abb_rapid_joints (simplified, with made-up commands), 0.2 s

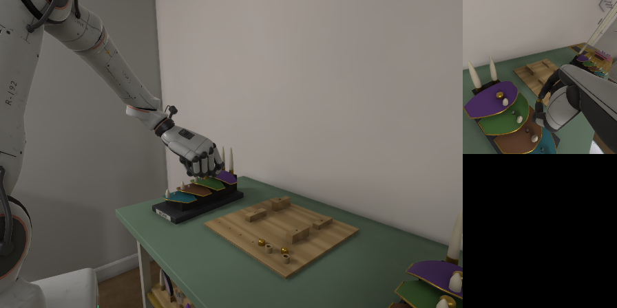R joints -57 20 102 -70 76 115, 513 396 114, 26 15 -95, 65 -76 5, 2, tips 24 49 154, 26 81 156, 9 64 89, -15 60 80, -31 60 73. Torso joints 450. Camera 227 -386 379, 42 88 -22, 90 -44 -1
MoveAbsJ [-57.2,20.2,102.3,-70.3,76.1,115.5], v10, fine, tool0;
g_MoveTo 2.2;
Set_thumb [24.4,49.2,154.3];
Set_index [25.6,81.5,156.5];
Set_middle [9.4,64.1,88.8];
Set_ring [-14.5,60.1,79.8];
Set_little [-31.3,59.8,72.5];
Set_torso [450.1];

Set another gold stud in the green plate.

MoveAbsJ [-59.0,22.2,98.0,-69.8,75.6,112.7], v300, fine, tool0;
g_MoveTo 0.0;
Set_thumb [25.5,59.0,150.0];
Set_index [27.4,72.4,151.7];
Set_middle [9.4,64.1,88.7];
Set_ring [-14.8,60.6,79.3];
Set_little [-30.7,59.7,72.5];
